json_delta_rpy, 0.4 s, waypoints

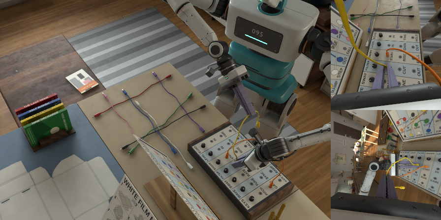R 436 154 327, 26 78 -57, -18 -55 -82, 2. L 492 169 79, -3 -50 -87, -100 6 0, 11. Base. Camera 1320 452 1325, -53 -41 -75, -62 79 0

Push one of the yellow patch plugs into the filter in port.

{"right": {"position": {"x": 0.2, "y": 0.0, "z": -0.2}, "grip": 0.00}, "left": {"position": {"x": 0.5, "y": 1.5, "z": 1.7}, "rotation": {"roll": 0.1, "pitch": 0.0, "yaw": 0.0}, "grip": 0.20}, "base": {"forward": -0.1, "left": 0.0, "turn_left": 0.0}}
